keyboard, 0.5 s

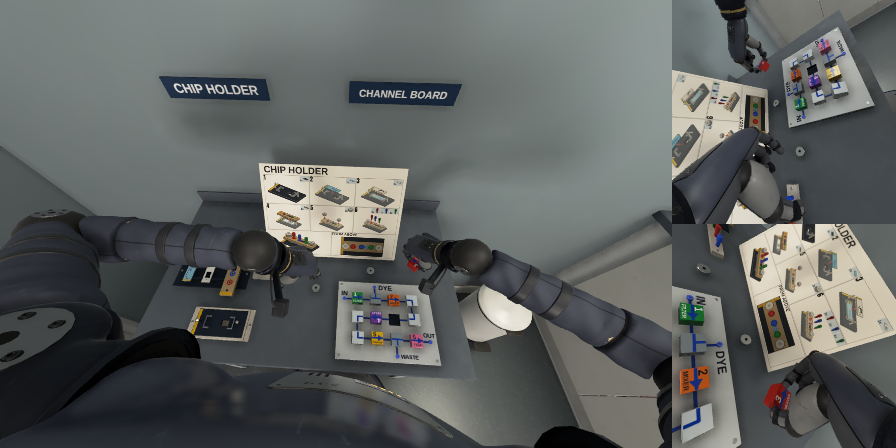R 230 613 300, 19 98 6, -61 7 79, 14, tips 15 26 124, 15 65 125, 7 45 62, -10 42 56, -22 42 51. L -99 567 224, -30 96 1, -88 -27 -40, 47, tips 15 -4 124, 15 -89 125, 6 -44 74, -10 -41 66, -22 -39 60. Base. Head 12 54. Camera 697, 0 81 58, 100 0 0

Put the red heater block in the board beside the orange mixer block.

R> a29 s59 k2 q20 x14 L> x1
